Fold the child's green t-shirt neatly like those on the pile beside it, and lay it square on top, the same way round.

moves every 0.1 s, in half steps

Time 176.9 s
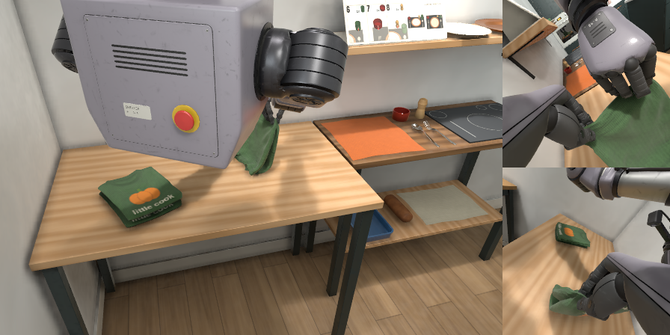C533 R521639544500599490400500492002t514534625i521551626m505552625r489548622l472548609e526588477 L507639572503600495405501468002t515464625i521446627m505447626r489452622l472451609e458600493

R508478509 L508478509503498494500
R506484506501500495500 L505482509501498495500
R506488506 L503488505
R503492505501500497500 L502492503501500497500
hold
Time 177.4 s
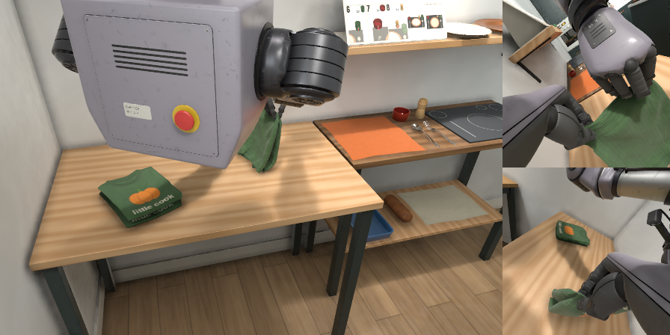C533 R522636545504600491400503492002t514534625i521551626m505552625r489548622l472548609e526585478 L508636573507600496406505468002t515464625i521446627m505447626r489452622l472451609e457599494

hold
hold
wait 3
R500490500e500490500 L500490500e501488502
R500474500e500474500 L500474500e501472502
R500456500e500460500 L501456502e501458502
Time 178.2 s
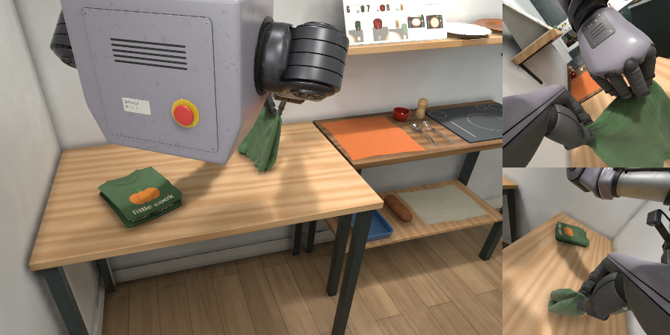C533 R522633545504600491400503492002t514534625i521551626m505552625r489548622l472548609e525583478 L508633573507600496406505468002t515464625i521446627m505447626r489452622l472451609e457597494

R500446500e499456498 L501446502e501452502
R500446500e500454500 L500446500e501452502
R500452500e500456500 L500452500e501454502
R502454499e500456500 L500454500e501454502
R502458499e500456500 L500456500e501454502
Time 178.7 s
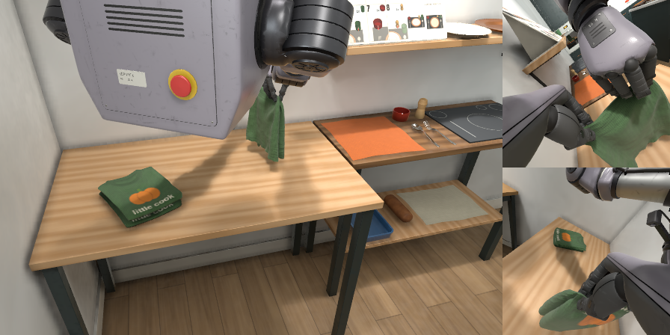C533 R522619545504600491400503492002t514534625i521551626m505552625r489548622l472548609e525572478 L508619573507600496406505468002t515464625i521446627m505447626r489452622l472451609e458585494

R500462500e500454500 L500460500e500456500
R500472500e500460500 L500472500e498462501
hold
hold
hold
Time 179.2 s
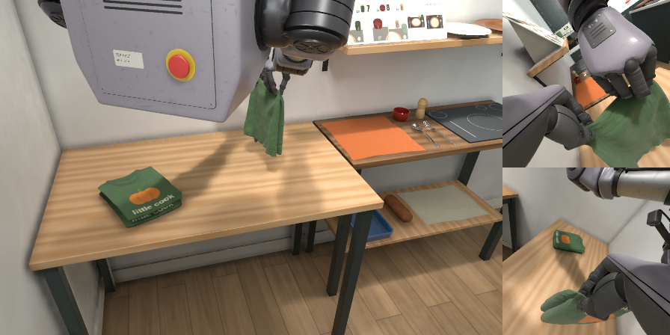C533 R522615545504600491400503492002t514534625i521551626m505552625r489548622l472548609e525564478 L508615573507600496406505468002t515464625i521446627m505447626r489452622l472451609e457578494

hold
hold
hold
hold
hold
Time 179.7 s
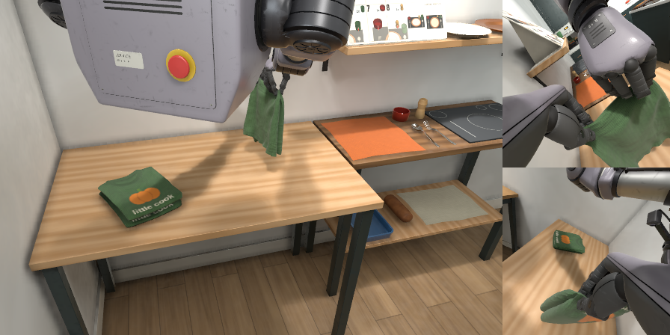C533 R522614545504600491400503492002t514534625i521551626m505552625r489548622l472548609e525564478 L508615573507600496406505468002t515464625i521446627m505447626r489452622l472451609e457578494

hold
hold
hold
hold
hold
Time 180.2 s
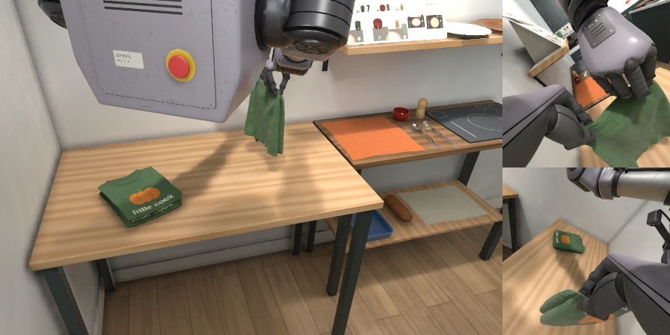C533 R522614545504600491400503492002t514534625i521551626m505552625r489548622l472548609e525564478 L508614573507600496406505468002t515464625i521446627m505447626r489452622l472451609e457578494

hold
hold
hold
hold
hold
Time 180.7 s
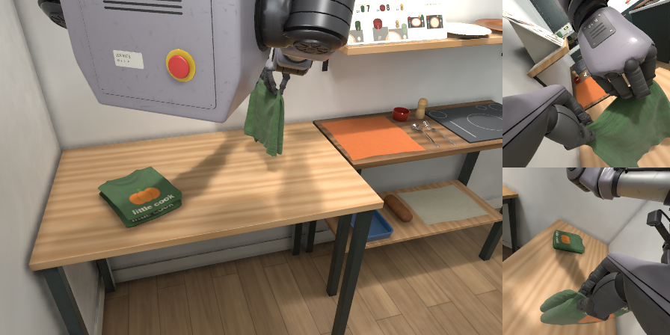C533 R522614545504600491400503492002t514534625i521551626m505552625r489548622l472548609e525564478 L508614573507600496406505468002t515464625i521446627m505447626r489452622l472451609e457578494

hold
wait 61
B500499504
B500496509
B500493515
B500490521
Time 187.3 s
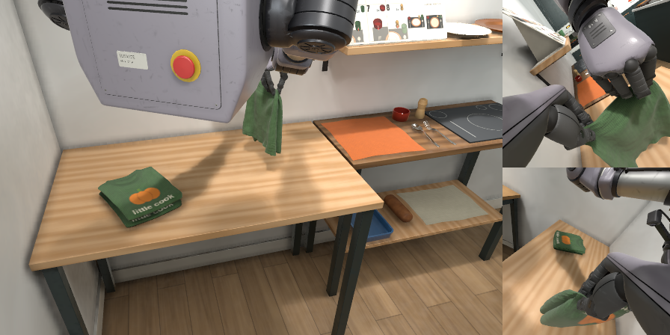C533 R520614546504600491401503489002t514534625i521551626m505552625r489548622l472548609e525564479 L505614574507600496407506465002t514464625i521446627m505447626r489452622l472451609e457578493

B501487528
B501484534
B501481540
B501479545
B502477550
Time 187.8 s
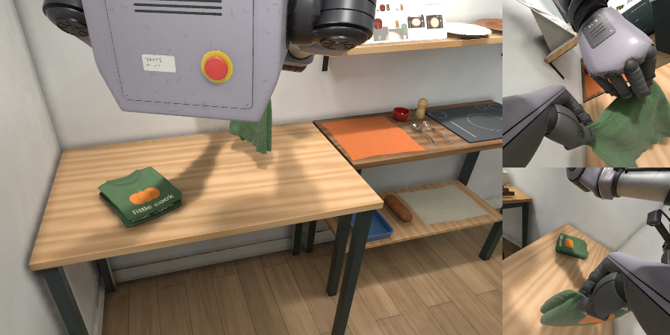C533 R509614550505600492403503476002t514534625i521551626m505552625r489548622l472548609e524564484 L491614575508600497412506453002t514464625i521446627m505447626r489452622l472451609e454578489

B502474556
B503471561
L500500500 B503470564
B503468569
B503466574
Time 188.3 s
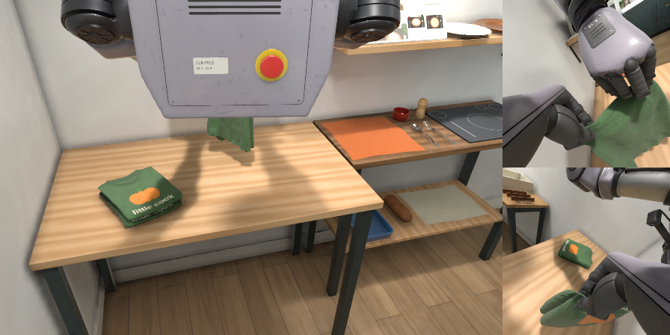C533 R491614553507600493411503454002t514535625i521551626m505552625r489548622l472548609e521564491 L468614573508600499425506434002t514463625i521446627m505447626r489452622l472451609e452578482

B504464578
B504463580
B504462582
B504460586
B505460586
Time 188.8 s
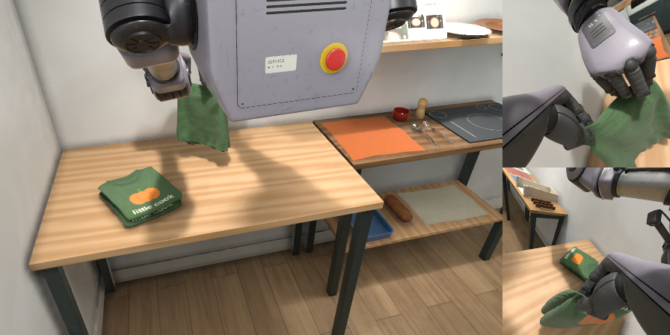C533 R468614550509600495428503430002t515535625i521551626m505552625r489548622l472548609e514564500 L440614563508600502448506415002t513463625i521446627m505447626r489452622l472451609e451578471

B505459589
B505459589
B505459589
B505459590
B505458591
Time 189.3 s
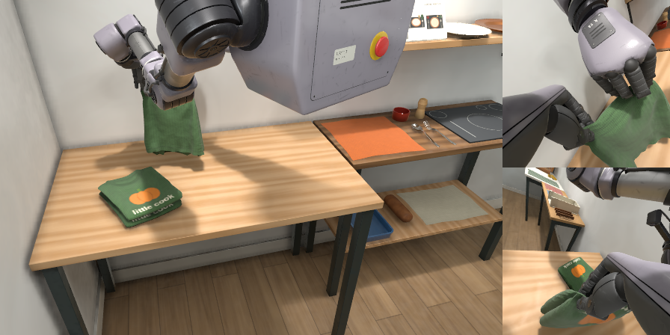C533 R447614541510599498451503413002t515535625i521551626m505552625r489548622l472548609e504564507 L416614545508600504474506404002t513463625i521446627m505446626r489451622l472451609e453578459

B505458590
B504459587
B504461585
B504462584
B504462583
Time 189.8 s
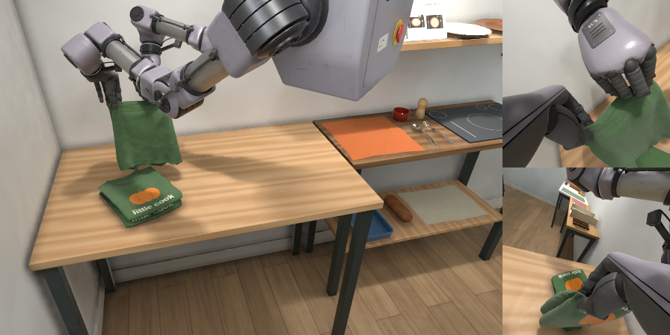C533 R426614523510600502484503401001t515535625i521551626m505552625r489548622l472548609e493564510 L396614516506600506509506401002t512463625i521446627m505446626r489451623l472451609e459578449

B504463581
B504464576
B504466572
B503468569
Lt507465484 B503471565
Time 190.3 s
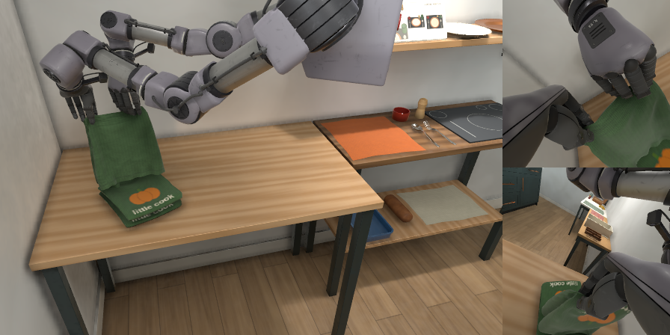C533 R415614505509600504510503401001t515535625i521551626m505552625r489548622l472548609e483564510 L387614491504600508535506406002t512463625i521446627m505446626r489451623l472451609e467578442

B502472560
B502475554
B502477549
B502479545
B501482539
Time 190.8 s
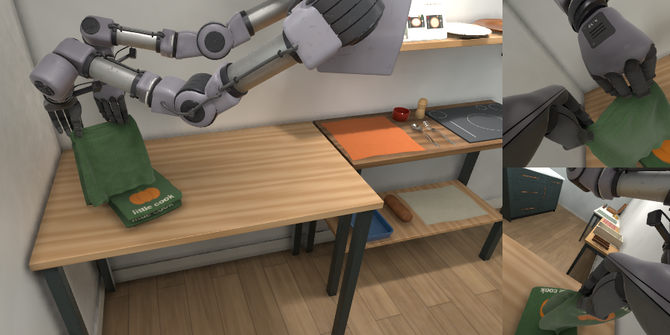C533 R410614491508600506528503404001t515535625i521551626m505552625r489548622l472548609e475564509 L386614472502600508551506414002t511463625i521446627m505446626r489451623l472451609e473578439

B501485534
B501488527
B500490522
B500493515
B500496509
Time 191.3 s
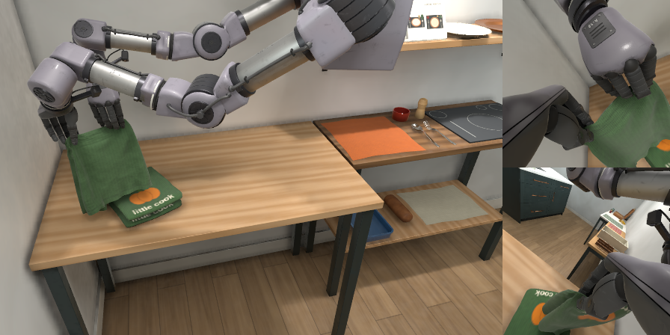C533 R409614485508600506536503407001t515535625i521551626m505552625r489548622l472548609e472564507 L386615464502600508558506419002t511463625i521446627m505446626r489451623l472451609e476578437

hold
hold
hold
R500500500
hold
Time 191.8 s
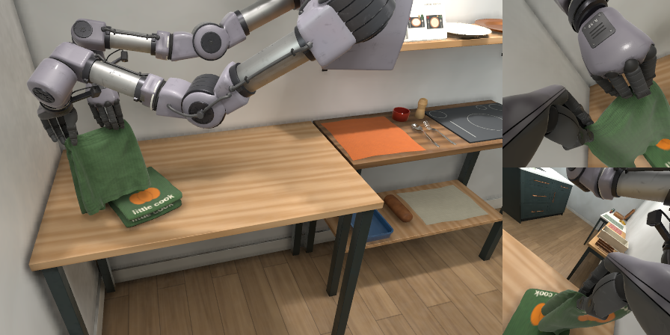C533 R409614484507600506536503407001t515535625i521551626m505552625r489548622l472548609e472564507 L386614463502600508558506419002t511463625i521446627m505446626r489451623l472451609e476578437

hold
hold
hold
hold
hold
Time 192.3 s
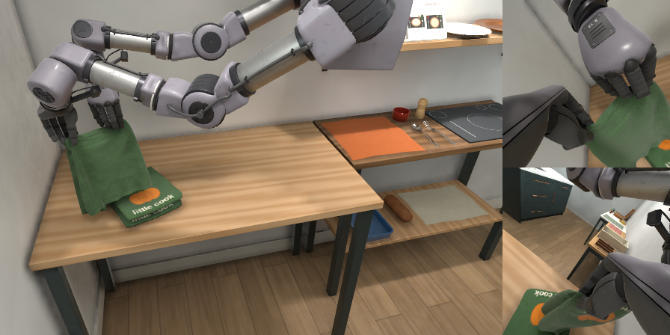C533 R409614484507600506536503407001t515535625i521551626m505552625r489548622l472548609e472564507 L386614463502600508558506419002t511463625i521446627m505446626r489451623l472451609e476578437

hold
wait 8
R499500503 L499500503
R499500505501500502500 L499500505501500502500
R500500512504500502500 L497498511504500502500
R500500516505500504500 L497498515505500504500
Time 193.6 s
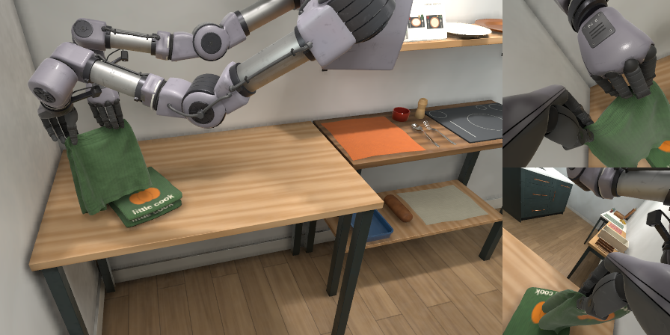C533 R409614486507600507536504407001t515535625i521551626m505552625r489548622l472548609e472565507 L386614464501600509558507419002t511463625i521446627m505446626r489451623l472451609e477578438

R496498521506502506500 L496498521506502506500
R496498525507502508500 L496498525506502506500
R496498530509500508500 L494498529507502508500
R495500535509500508500 L494500534508500509500
R493500539510502510500 L493500539510502510500
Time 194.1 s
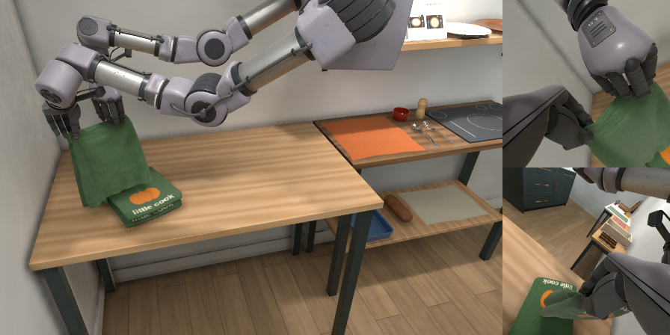C533 R407614492500599513535513407001t515535625i521551626m505552625r489548622l472548609e474569508 L385614471495599515556515419002t511463625i521446627m505446626r489451623l472451609e478579440

R494500541511502512500 L490498543510502510500
R493500543513502511500 L489498545511502512500
R492500546513502511500 L490498547511502512500
R491500549514502513500 L490500547511502512500
R491500549515502514500 L490500550512502514500
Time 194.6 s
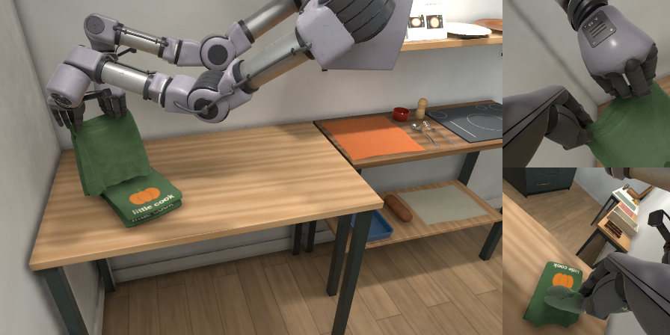C533 R405614504490597524531526409001t515535625i521551626m505552625r489548622l472548609e476573510 L382614484486596525553528420002t511463625i521446627m505446627r489451623l472451609e479578444

R491500549515502514500 L488500551513500515500
R491502549516500516500 L489502548514500517500
R491502549518500515500 L489504548517500518500
R492504546518502515500 L492504546516500516500
R490504543516502516500 L491504544514500517500m500513494
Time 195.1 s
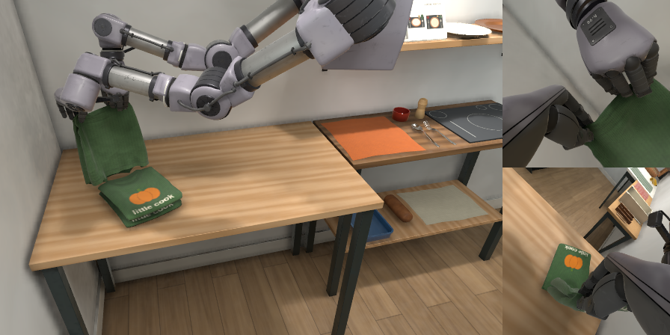C533 R402614517478590538525543413001t515535625i521551626m505552625r489548622l472548609e479578512 L379614497473589537547546424002t511462625i521446627m505445627r489451623l472451609e480578447

R492506542515500514500 L490504543514500517500
R493504539514500513500 L491506540513500515500
R492504535514502513500 L491504536512500514500
R493504532513502511500 L493504532511500512500
R495504528511500507500 L494504526510500510500
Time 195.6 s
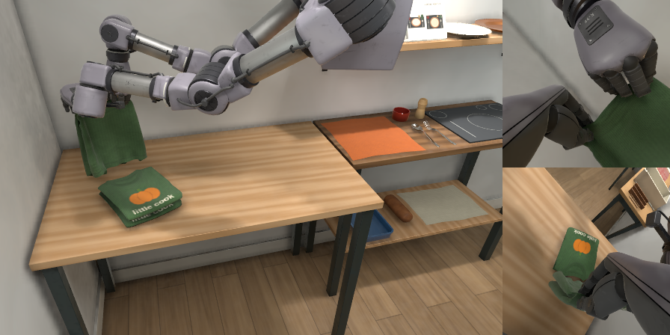C533 R400615527468582548519555419001t515535625i521551626m505552625r489548622l472548609e482582513 L376615508462580546540559430002t511462625i521446627m505445627r489451623l472451609e479575449

R495502524508500507500 L495502524507500508500
R497502518507500508500 L494500517506500506500
R497502511 L497502511505500504500
R500502507504500502500 L499502505
L499500503501500502500
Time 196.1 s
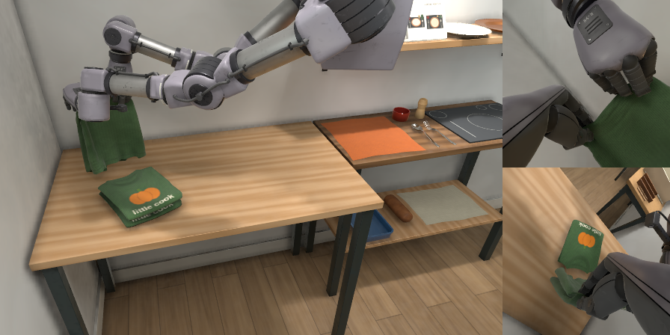C533 R399616532464577552516560422001t515535625i521551626m505552625r489548622l472548609e483583514 L375616512458576550538565434002t511462625i521446627m505445627r489451623l472451609e476572448

hold
R500500500
hold
hold
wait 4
R503506498499500498500 L502506496499502498500
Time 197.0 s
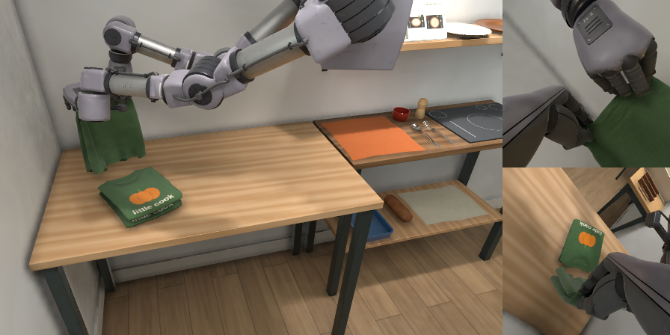C533 R399616532464577553516561422001t515535625i521551626m505552625r489548622l472548609e484583514 L375616512458576550537565434002t511462625i521446627m505445627r489451623l472451609e476572448

R506512494 L505512493498502497500
R508518491496502498500 L507518489497502495500
R509522488495502496500 L509522488497502495500
R513524486494500494500 L510524485496502493500
R513528483492500493500 L512526481495502491500
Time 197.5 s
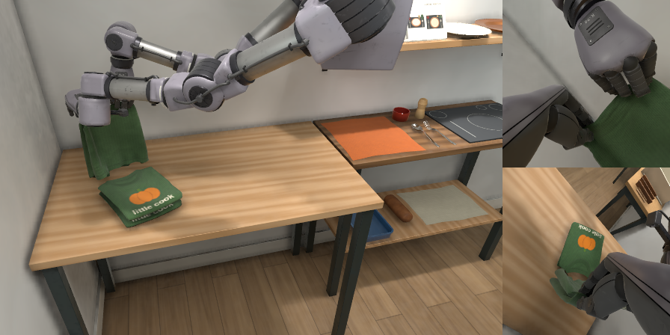C533 R401620529467580550518558420001t515535625i521551626m505552625r489548622l472548609e485585513 L377620509463579549539561431002t511462625i521446627m505445627r489451623l472451609e477573447

R517528481492500493500 L514528480493504488500
R517528481491500492500 L516530479492504486500
R518530478488500491500 L517530477492504486500
R520532479488500491500 L518530476492504486500
R522532478490500490500 L520532475492502486500
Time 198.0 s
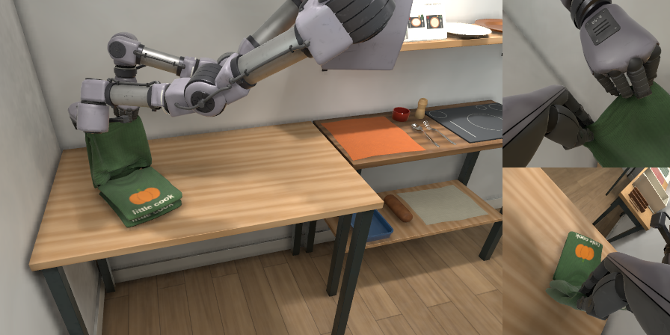C533 R406628524473586542522548415001t515535625i521551626m505552625r489548622l472548609e487587513 L382628504474586545543552426002t511462625i521446627m505445627r489451623l472451609e477575446

R521530476491500492500 L520530475491502489500
R521530476491500492500 L520530475491502489500
R521530476491500492500 L518528476492502491500
R518526478493500492500 L518524478493502492500
R516524479493500492500 L516524479493500492500
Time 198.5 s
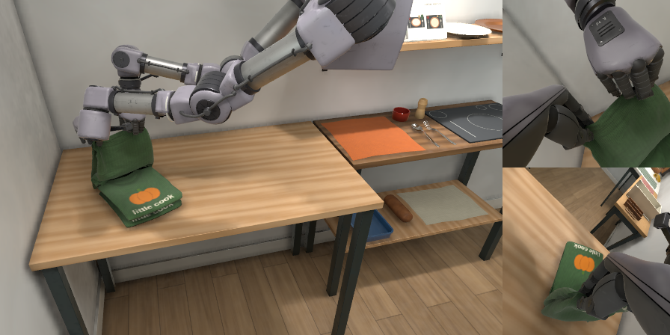C533 R411636517480591535525540412001t515535625i521551626m505552626r489548622l472548609e489589512 L387636497482590539546543422002t511462625i521446627m505445627r489451623l472451609e480579444

R515520482494502494500 L514522480494500494500
R513518483495502496500 L513518483495500496500
R512516484495500496500 L512516484497500495500
R512514489 L510512490498500497500
R506506494499500498500 L503506494
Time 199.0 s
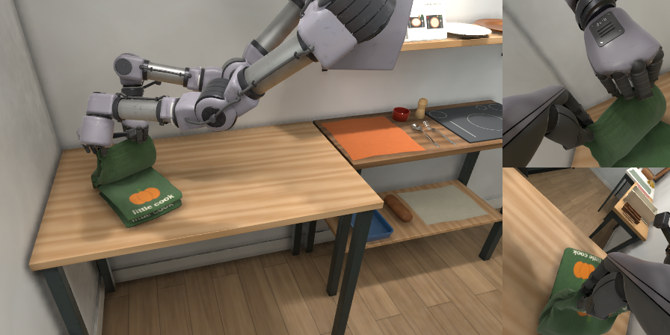C533 R414641513484593532526535410001t515535625i521551626m505552626r489548622l472548609e491590511 L390641493486592536548538421002t511462625i521446627m505445627r489451623l472451609e483583443

R502502499
hold
hold
hold
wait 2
R504504495498500497500 L504504495496500498500
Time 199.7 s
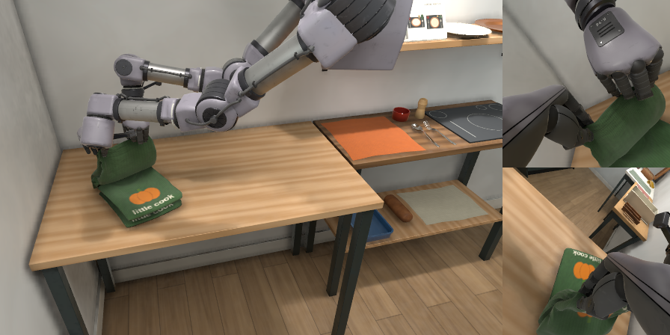C533 R415641513484594532526535410001t515535625i521551626m505552626r489548622l472548609e491590511 L391641493486593535548537421002t511462625i521446627m505445627r489451623l472451609e483583443

R508510491495500496500 L508510491495500496500
R511516487494500494500 L513516486494500494500
R514518485493500492500 L513518483494500494500
R515520482493502492500 L514520480492500493500
R519524480491502492500 L516522479492500493500
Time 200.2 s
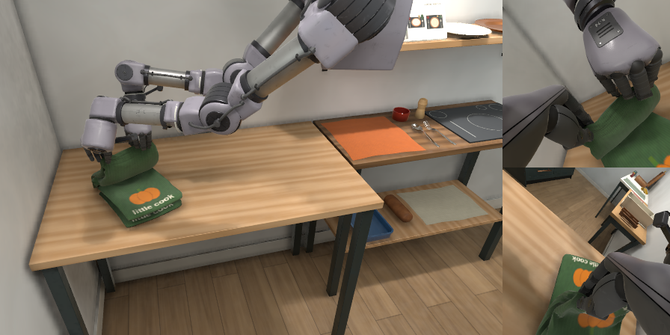C533 R418645508490596526527528408001t515535625i521551626m505552626r489548622l472548609e491590511 L394645489491595529550530419002t511463625i521446627m505445627r489451623l472451609e485585443

R521526476491500492500 L519526477491502492500
R521528476491500492500 L520528475491502492500
R522530474490500490500 L521528472489500493500
R522532474490500490500 L523530473488500491500
R524534474490500490500 L523534473488500491500
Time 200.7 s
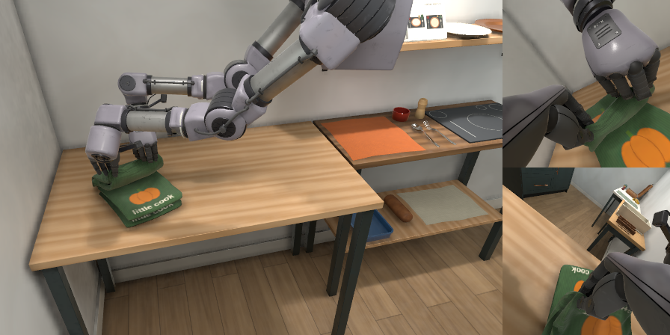C533 R424653501498598518530517406001t515536625i521551626m505552626r489548622l472548609e492591511 L400653482498598521551518416002t511463625i521446627m505445627r489451623l472451609e487588442

R523534473491500492500 L521534472490500490500
R522534474491500492500 L521534472491500492500
R522534474491500492500 L522534474491500492500
R521532476491500492500 L522532474491500492500
R521530476490500494500 L520530475492500493500
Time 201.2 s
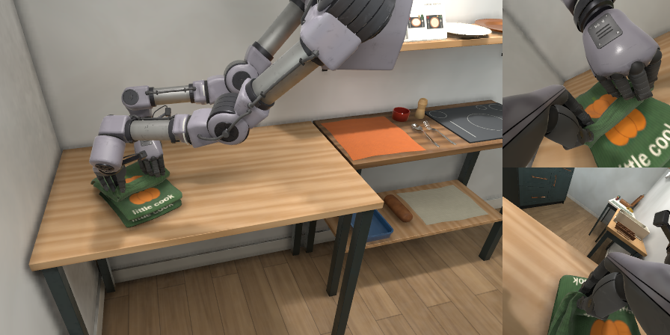C533 R430662494505599509531507405001t515536624i521552626m505552626r489548622l472548609e493591510 L406662474506599512552508415002t511463625i521446627m505445627r489451623l472451609e489590440

R519528477490500494500 L519528477492500493500
R519526480492500493500i498480491 L518526478492500493500
R515522482493502492500 L516522479492500493500
R513520483494502494500 L515518482493500495500
R514518485494500494500t504533485 L514516485493500495500
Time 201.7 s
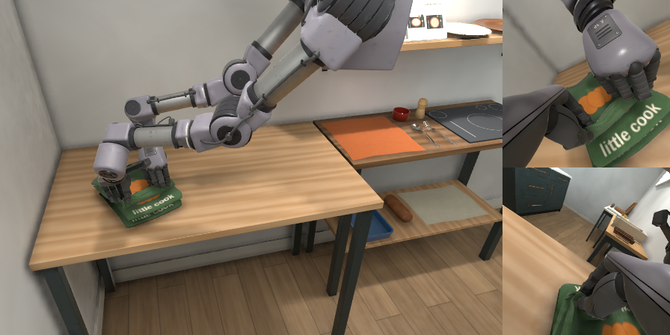C533 R434668489511599503530499405001t515536624i521552626m505552626r489548622l472548609e492591510 L411668469511599506553499415002t511463625i521446627m505446627r489451623l472451609e490591439

R512514489495500496500 L511514487494500497500
R506508494496500498500
Rm500489495
hold
hold
Ri498479490
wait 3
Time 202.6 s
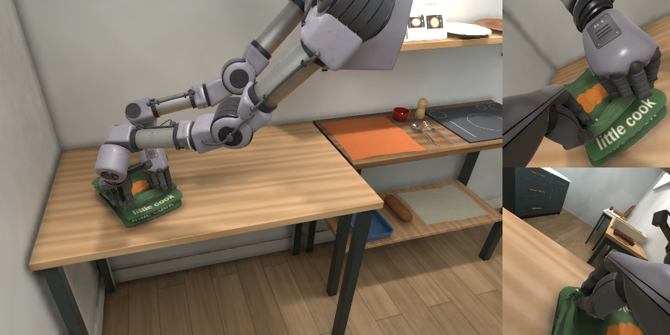C533 R435669488512599500530497405001t515536625i521552626m505553626r489548622l472548609e491590511 L411669468512599504553497415002t511463625i521446627m505446627r489451623l472451609e491592439

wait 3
R503502498 L502502496
R506502494 L506502494497500499500
R509504492499500498500 L508504491
R510504490 L510504490
R510504490496500498500 L510506490499500498500
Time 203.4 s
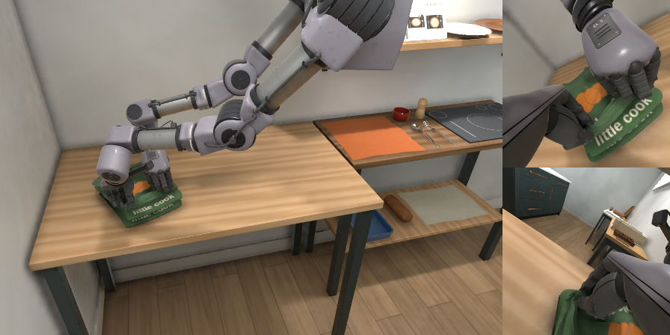C533 R436670486513599500530496405001t515536625i521552626m505553626r489548622l472548609e492591510 L413670467512599503553496415002t511463625i521446627m505446627r489451623l472451609e492593439

R512504489 L512504489496500498500
R513506490 L512504489
R513506490499500498500 L510504490
R511504491 L510506490499500498500
R508502493499500498500 L507504492
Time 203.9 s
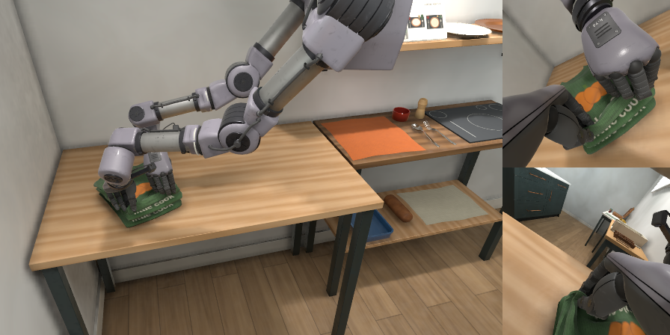C533 R439670484513599498531494405001t515536624i521553626m505553626r489548622l472548609e494592509 L415670464513599501553494415002t511463625i521446627m505446627r489451623l472451609e495595438

hold
R505504497
R503504498499500498500 L503502498
hold
hold
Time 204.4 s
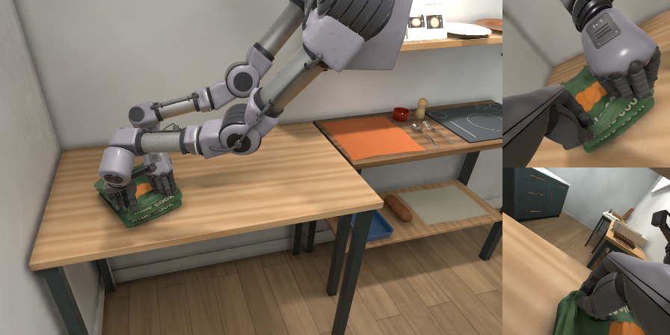C533 R439670484514599498531494405001t515536624i521553626m505553626r489548622l472548609e494592509 L415670464513599501553494415002t511463625i521446627m505446627r489451623l472451609e495595438

R503502498 L503502498497502499500r500502499
R505502497499500498500t503521492i499489496m500497497r499506501l499505501 L505502497496502498500t506477490i499511495m500504496r500495500l499493502
R507500496498500497500t501498499i501508500m500513500r499516501l496519501 L504500495t504501498i501491501m500491499r499484501l496482502
R507500496495500496500t500481500i502520499m500520500r498525501l494529500 L504500495498500497500t503518500i502481500m500477501r498476500l495474501
R504500495t500478500i502523498m500516499r498521500l496521500 L504500495496500498500t503522500i502481499m500481499
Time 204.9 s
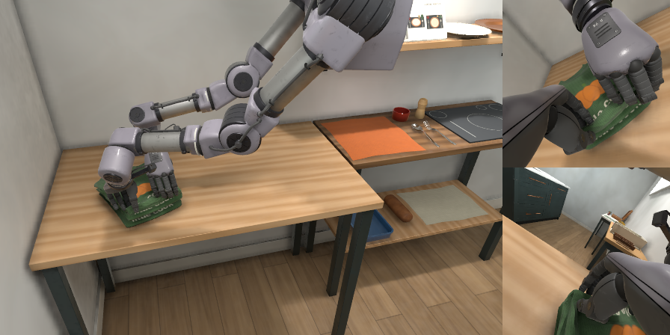C533 R440670483516599497531492405013t515533624i522560626m505563626r488562623l468565611e494592509 L416670463514599499552492415013t515466624i522439627m505437626r488437623l468435611e495595438

R502498496496502498500t500478500m500513499r499511498l498509499 L503498498496500498500t501521500i502484499m500484499r499491498l498491499
R502496496t500486499i501508499r499507499l499504499 L503498498498500497500t500508500i501492499m500489498r499494499l499495499
R502496496496500498500t501491499i500501500r500504499 L505498497498500497500m500492499
R504496495495500496500r500503500 L504498495496500498500t500499500
R502498496t501498500 L502498496496500498500t500499500m500498500
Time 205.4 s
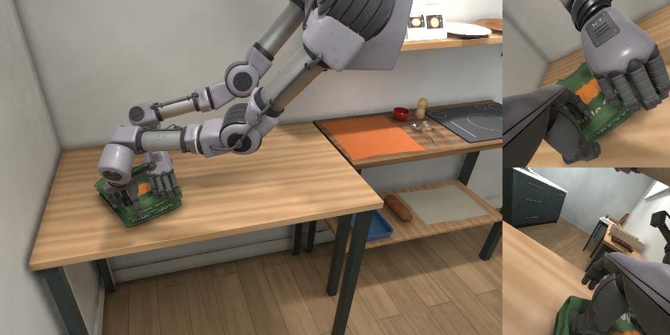C533 R441669482518598493530488405051t515510623i523576625m505576625r487577622l466577609e493592509 L417670462517599496552488415048t515483624i523423626m505418624r487424622l466423610e495595439

R503498498498500497500t500501500 L503498498496500498500t500499500m500500501
R502498496t500503500 L502498496496500498500m500502501
R501498497497500499500t500504501 Lm500504501
R502498496497500499500t500505501 L502498499499500498500m500505501
R502494499t500505501 L502492499499500498500m500504500
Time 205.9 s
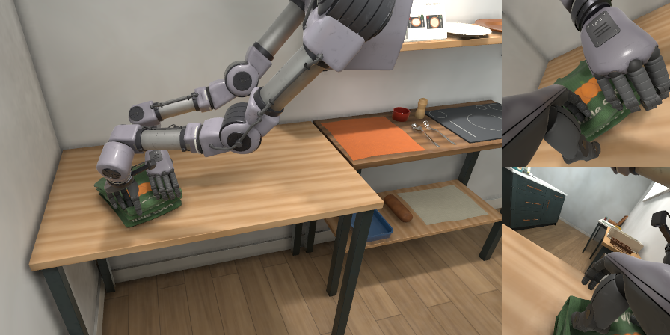C533 R441669481519598491530486406047t515514624i523576625m505576625r487577622l466577609e493591510 L418669461518598494552485416045t515483625i523423626m505422626r487424622l466423610e495595439

R502488499499500498500 L500486500499500498500m500502500
R500482500 L500482500
R500478500499500498500 L500478500499500498500
R500476500 L500474500
R500474500501500497500 L500474500501500497500
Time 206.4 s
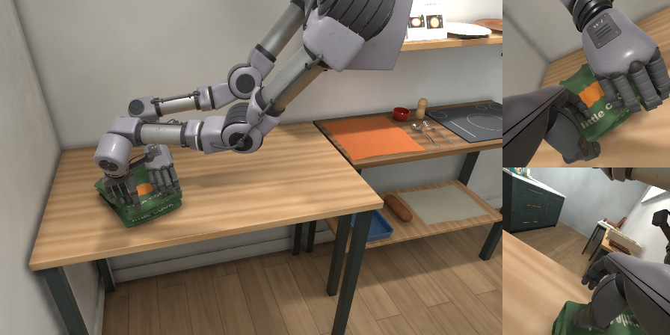C533 R442664481521597491530485406044t515517624i523576625m505576625r487577622l466577609e495593509 L418664461519598493552484416044t515483625i523423626m505424625r487424622l466423610e496595440

R500474500 L500474500501500497500
R500474500498500497500 L500476500
R500480500 L501480502499500498500
R499484503 L501486502
R500492500 L497490499
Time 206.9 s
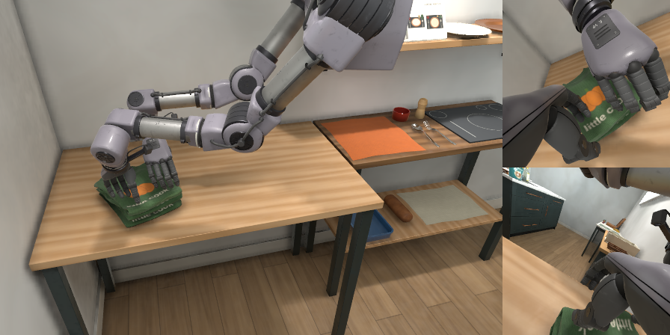C533 R441658481522597490529484406044t515517624i523576625m505576625r487577622l466577609e497594508 L418658461521598493551483416044t515483625i523423626m505424625r487424622l466423610e497595441

L499496498
hold
hold
R498490508500504500500t500498500i500502500m500502500r500502500l500502500 L501494497502498499500t500502500i500499500m500498500r500498500l500499500
R497480515501510502500t500495500i501506500m500506500r500505500l499505500 L503488494503498501500t500505500i500495500m500495500r499494500l499495500
R498472524501514502500t500491500i501509500m500509500r499509500l499505500 L506482490504498502500t500508500i501492500m500492500r499491500l499495500
